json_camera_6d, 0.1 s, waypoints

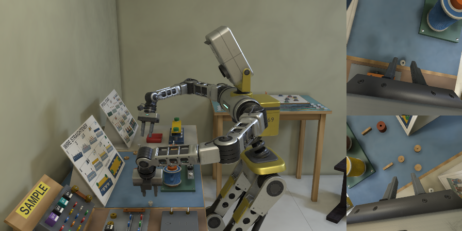R -147 105 1895, -14 98 -13, -93 -8 36, 36. L -92 306 1377, 4 75 66, 100 -1 -4, 35. Base. Camera 733, -2 -96 -28
{"right": {"position": [-0.147, 0.105, 1.895], "rotation": [-0.342, -0.169, -0.924, -0.929, -0.084, 0.359], "gripper": 0.036}, "left": {"position": [-0.092, 0.306, 1.377], "rotation": [0.026, -0.657, 0.753, 0.999, -0.012, -0.044], "gripper": 0.035}, "base": [0.000, 0.000, 0.000]}

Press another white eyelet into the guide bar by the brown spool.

{"right": {"position": [-0.171, 0.109, 1.941], "rotation": [-0.350, -0.163, -0.922, -0.927, -0.079, 0.366], "gripper": 0.035}, "left": {"position": [-0.092, 0.307, 1.377], "rotation": [0.026, -0.657, 0.753, 0.999, -0.012, -0.045], "gripper": 0.035}, "base": [0.000, 0.000, 0.000]}
